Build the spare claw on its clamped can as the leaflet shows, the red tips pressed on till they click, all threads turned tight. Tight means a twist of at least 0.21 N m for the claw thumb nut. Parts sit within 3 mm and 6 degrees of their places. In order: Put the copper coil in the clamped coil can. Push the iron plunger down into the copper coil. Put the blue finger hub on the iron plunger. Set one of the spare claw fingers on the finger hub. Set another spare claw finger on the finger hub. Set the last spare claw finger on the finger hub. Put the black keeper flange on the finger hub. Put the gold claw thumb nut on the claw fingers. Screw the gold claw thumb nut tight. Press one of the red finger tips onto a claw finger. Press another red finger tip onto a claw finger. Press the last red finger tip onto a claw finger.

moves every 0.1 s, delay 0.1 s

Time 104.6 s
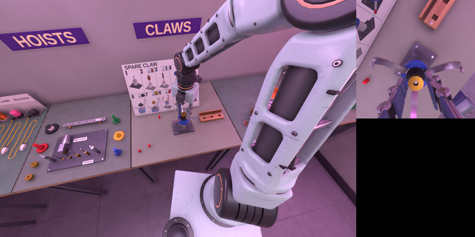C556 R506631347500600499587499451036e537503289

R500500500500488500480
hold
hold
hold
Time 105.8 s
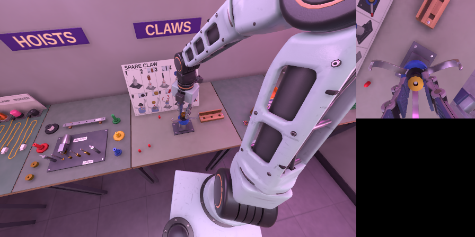C556 R507631347500600499578499437026e537503289

R500500500500558500500
R500500500500558500500
R499500500500558500500
R499500500500557500500
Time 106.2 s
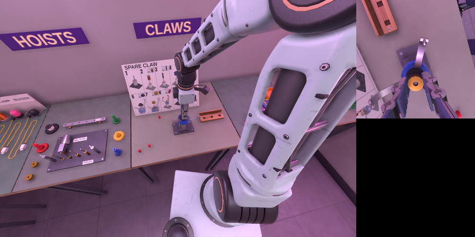C556 R507631347500600499502499400026e534502287

R499500500500558500500
R499500500500558500500
R499500501500557500500
R500500501500557500500
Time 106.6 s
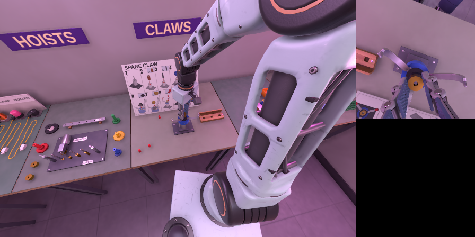C556 R507631346500600499425499434026e531502286

R500500501500558500500
R500500501500558500500
R500500501500558500500
R500500501500558500500
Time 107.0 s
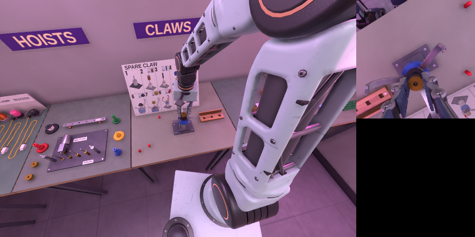C556 R507631346500600499400500505026e528502285

R500500501500557500500
R500500501500557500500
R500500501500558500500
R500500501500557500500
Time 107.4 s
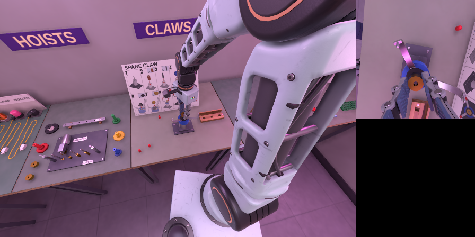C556 R506631346500600500448500586026e525502284

R500500501500558500500
R500500500500557500500
R500500500500558500500
R500500500500554500500
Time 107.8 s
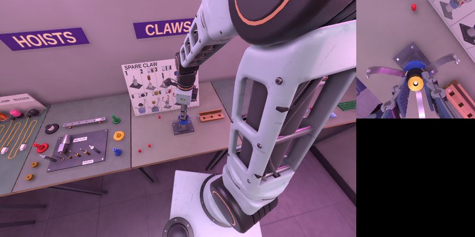C556 R506631346500600500532500595026e523502283

R500500500500534500500
R500500500500512500500
hold
hold
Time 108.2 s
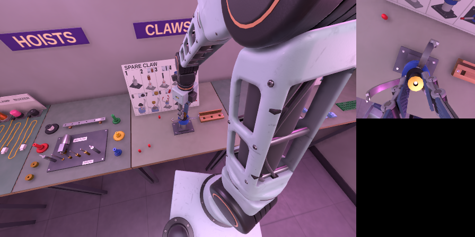C556 R506631347500600500568500573026e521502283

R500500500500499500510
hold
hold
hold
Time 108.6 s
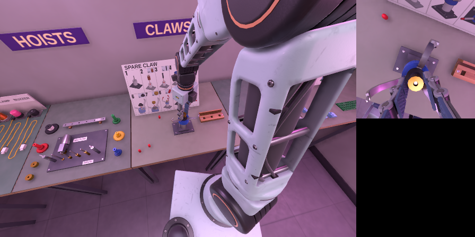C556 R506631347500600500567500574032e521502283

R500500500500496500500
R500500500500476500500
R500500500500455500500
R500500500500445500500
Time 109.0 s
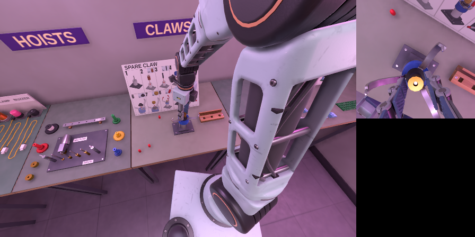C556 R506631347500600500555500583036e522502283

R500500500500443500500
R500500500500442500500
R500500500500442500500
R501500500500442500500
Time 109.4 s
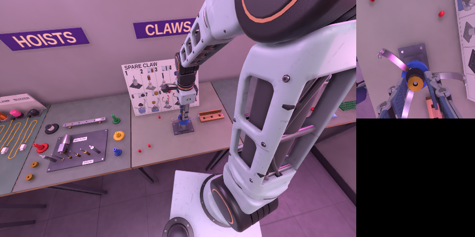C556 R506631347500600500474500597036e524502284

R500500500500442500500
R500500500500442500500
R500500500500442500500
R500500500500442500500
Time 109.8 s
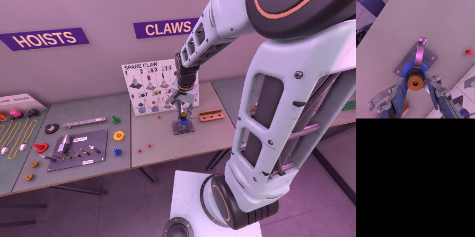C556 R507631347500600500405500531036e527502285

R500500500500443500500
R500500500500442500500
R500500500500443499500
R500500500500442500500
